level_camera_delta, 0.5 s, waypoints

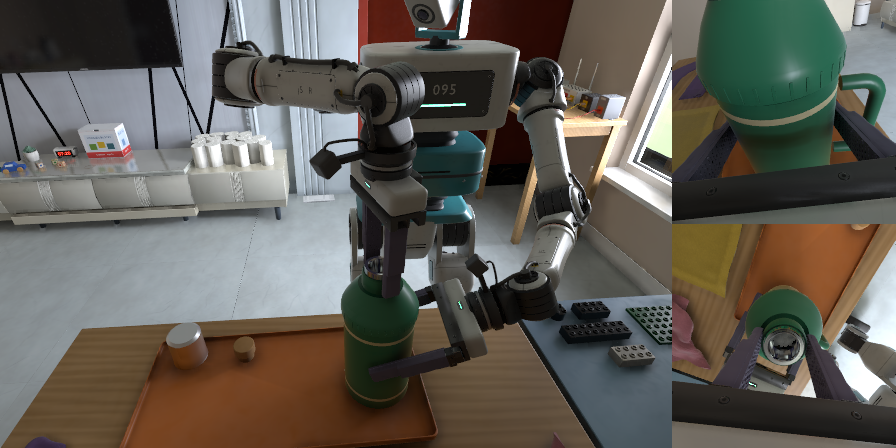R 57 357 432, 0 100 0, -33 0 94, 55. L 52 502 432, -93 37 0, 0 0 100, 113. Base. Camera 608, -1 53 85, 100 3 0

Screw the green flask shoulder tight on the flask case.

R500501500500634501495 L500501500500500500494
